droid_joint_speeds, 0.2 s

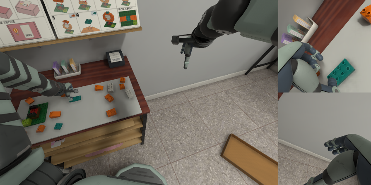R joints 154 14 41 96 46 -22 -11, 550 -116 1104, 0 0 -100, 100 0 0, 81, tips 13 -10 103, 18 89 104, 3 90 105, -11 90 102. L joints 141 27 -24 112 -3 14 -11, 474 446 851, -1 -1 -100, -91 -42 1, 28, tips 13 -12 90, 13 -68 91, 5 -37 62, -8 -34 55. Torso joints 673. Base. Camera 128 11 1398, 60 8 -79, 14 -99 0

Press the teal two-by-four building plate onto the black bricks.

[0.00, 0.00, 0.00, 0.00, 0.00, 0.00, 0.00, 0.00, 0.000, 0.000, 0.000, 0.000, 0.000, 0.000, 0.000, 0.000, 0.000, 0.000, 0.000, 0.000, -0.21, 0.05, 0.07, -0.03, 0.02, 0.20, 0.04, 0.65, 0.000, 0.000, 0.000, 0.000, 0.000, 0.000, 0.000, 0.000, 0.000, 0.000, 0.000, 0.000, 0.000, 0.000, 0.000, 0.00]
